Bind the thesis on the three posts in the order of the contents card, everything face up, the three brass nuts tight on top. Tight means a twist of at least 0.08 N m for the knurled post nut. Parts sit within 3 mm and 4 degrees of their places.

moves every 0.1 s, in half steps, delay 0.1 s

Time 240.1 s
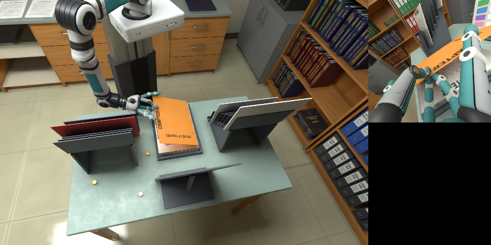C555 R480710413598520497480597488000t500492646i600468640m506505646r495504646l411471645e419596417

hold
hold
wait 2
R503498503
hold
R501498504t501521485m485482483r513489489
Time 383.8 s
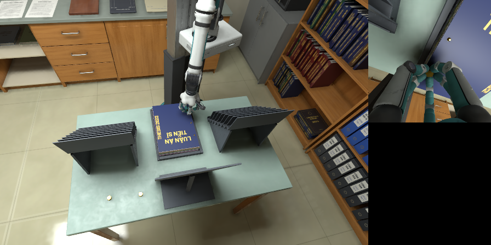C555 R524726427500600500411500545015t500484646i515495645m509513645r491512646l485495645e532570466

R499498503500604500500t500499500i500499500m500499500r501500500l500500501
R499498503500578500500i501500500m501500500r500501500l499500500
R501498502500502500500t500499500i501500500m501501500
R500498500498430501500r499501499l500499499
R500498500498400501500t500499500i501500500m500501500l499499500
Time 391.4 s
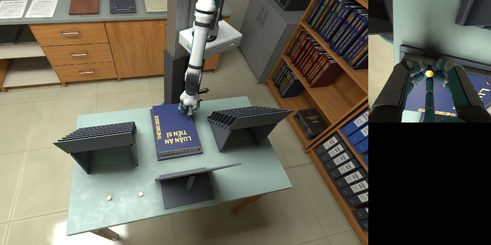C555 R524726427500600500470500405027t500478647i520493646m513518646r488517647l479493646e532570466

R499500503500396500500
R501498502500396500500
R501498502500396500500
R501498502500396500500
R498500501500396500500
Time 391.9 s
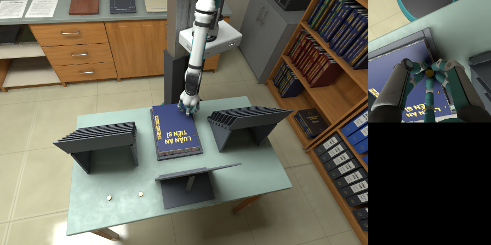C555 R524726427500600500562500422027t500478647i520493646m513518646r488517647l479493646e532570466

R498498501500396500500
R501498502500396500500
R501498502498396501500
R501500502498396501500
R499498503500396500500
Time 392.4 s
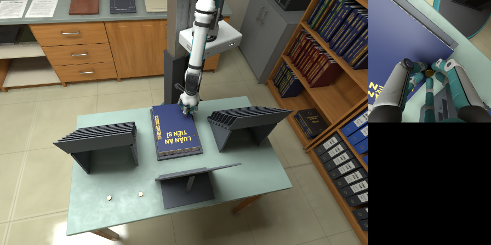C555 R524726427500600500600500507027t500478647i520493646m513518646r488517647l479493646e532570466

R499498503500396500500t500501500r500499500
R500498500500396500500t500504500i497501500m498497500r502497500l503501500
R500500500500396500500t500505500i496501500m497496500r503496500l504502500
R501500502500416500500t500505500r503496500
R499498503500456500500t500504500i496502500m497496500r503497500l504502500
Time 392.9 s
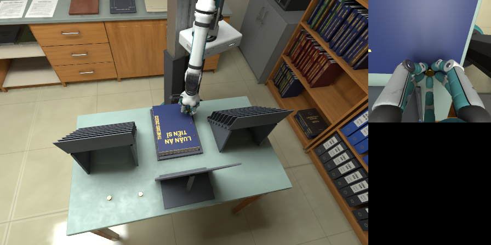C555 R524726427500600500558500581022t500481647i518494646m512516647r489515647l481494646e532570466

Rt500502499i499501499m499498499r502498499l502501499
Rt500504497i495502497m496495496r504494496l506502497
Rt500507495i491503494m494491494r507491493l510503494
R501498502498520501500t500511494i486504492m492488492r510487491l514504492
R501498502498560501500t500511494i486505492m491487491r510487490l514504491
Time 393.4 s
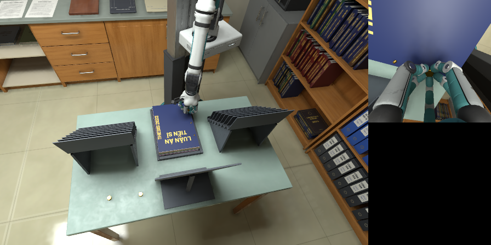C555 R524726427500600500543500590015t500484646i515495645m509513645r491512646l485495645e532570466

R498498501500592500500t500511494i486505492
R498498501500606500500r509487490
R499496503500606500500
R499496503500606500500i486506492r509486490
R499498503500606500500
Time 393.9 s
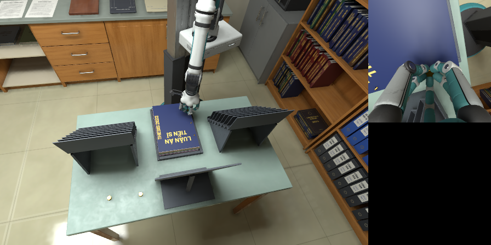C555 R524727427500600500597500526014t500485646i514495645m509513645r492512646l485496645e532570466

R501496502500606500500
R501496502500606500500
R499498503500606500500
R499496503500606500500
R501496502500606500500
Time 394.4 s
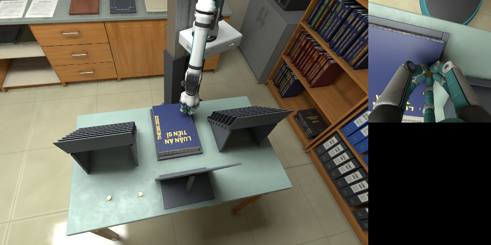C555 R524727427500600500581500441014t500485646i515495645m508513645r491512646l485496645e532570466

R501496502498606501500
R499496503498604501500
R501496502499604498500m493487491l514502492
R501496502499606498500
R501496502500606500500
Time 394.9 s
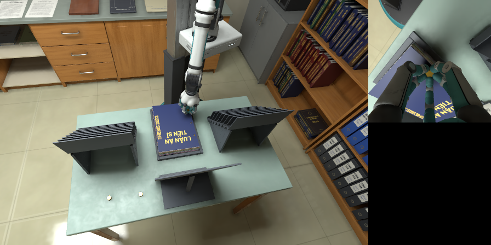C555 R524727427500600500486500401014t500485646i514495645m509512645r491512646l485495645e532570466

R501496502500606500500
R501496502500606500500
R501496502500606500500
R501496502498606501500
R501496502498606501500
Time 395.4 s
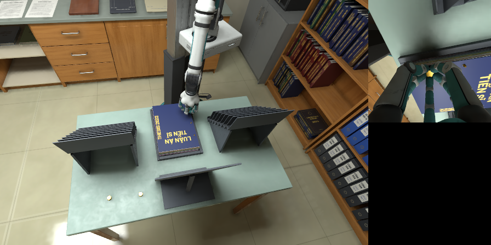C555 R524727427500600500409500458014t500485646i514495645m509512645r491512646l486495645e532570466

R501496502500606500500i486506491l513504492
R500496500500606500500
R500496500500606500500
R500496500500592500500i487506492m493488492r508486491l513503493
R500496500500554500500i488507492m491490492r506485491
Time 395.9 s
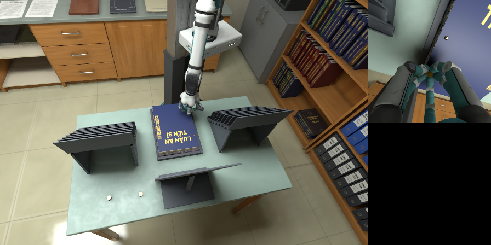C555 R524727427500600500414500551014t500485646i514493645m510511645r493513646l485496645e532570466

Rt500509495i490508493m491492494r504486492l511500495
Rt500510495i488509492m489491493r504484491l513499494
Rt500511494i488509491m488491492r505482490l515499492
hold
R501496502498502501500l515499492
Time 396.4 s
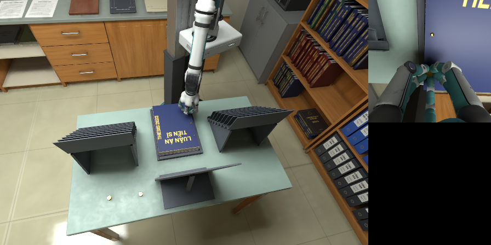C555 R524727427500600500423500563014t500485646i514494645m510511645r493514646l485497645e532570466

R501496502498532501500r505481489
R501498502500574500500
R501498502500598500500
R501496502500604500500i489509493m487492492r507483489l515499492
R499496503500590500500m485493491
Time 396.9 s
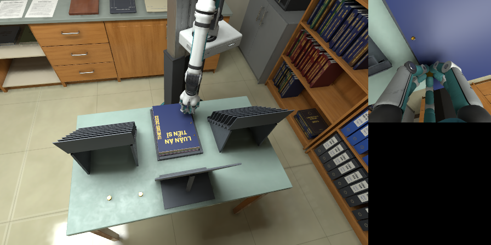C555 R524726427500600500476500597015t500486645i513493644m513509645r492514646l486494645e532570466

R499498503500550500500i490511493m483495491r505481489
R501498502500516500500
Ri491508493m486494492l513506491
Rt500509495i493506495m488495494r508483489l511507493
R500502500t500503499i496500498m498494498r508495496l504506497
